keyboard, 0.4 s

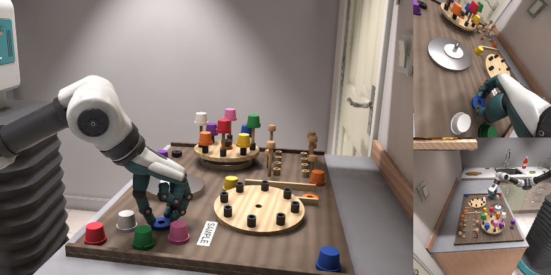R -78 319 656, 1 100 0, 88 -1 48, 21, tips 15 29 124, 24 62 124, 7 67 125, -10 43 56, -22 42 51. Base. Camera 350, 0 26 96, 100 0 0

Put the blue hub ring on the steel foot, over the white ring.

> r6 x15
